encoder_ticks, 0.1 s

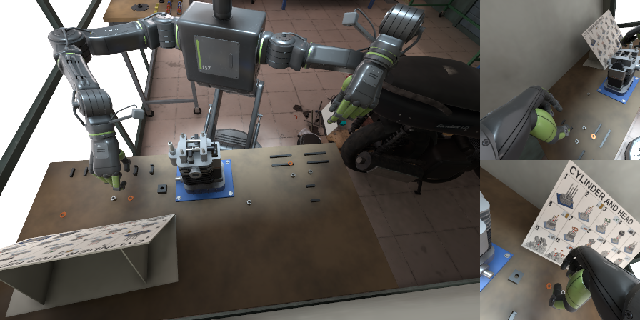R joints 101 40 -97 91 78 -57 40, 589 -134 911, 0 6 -100, 95 31 2, 18, tips 17 23 106, 17 69 108, 6 44 74, -10 40 66, -21 39 60. L joints 94 90 -48 108 107 -93 24, 353 393 1091, -1 -25 -97, -100 9 -2, 17, tips 15 -24 125, 15 -69 125, 6 -43 75, -10 -40 66, -21 -39 60. Torso joints 298. Base. Camera 822 246 1498, -54 -10 -83, -24 97 3
3192,2501,949,3083,2931,1397,2497,18,17,23,106,17,69,108,6,44,74,-10,40,66,-21,39,60,3115,3073,1507,3279,3261,989,2326,17,15,-24,125,15,-69,125,6,-43,75,-10,-40,66,-21,-39,60,298,0,0,2048

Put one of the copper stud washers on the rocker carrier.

3149,2516,923,3048,2931,1464,2440,13,17,26,105,17,66,107,6,44,74,-10,40,65,-21,39,60,3115,3073,1507,3279,3261,988,2326,17,14,-25,124,15,-69,125,6,-43,75,-10,-40,66,-22,-39,59,298,0,0,2048
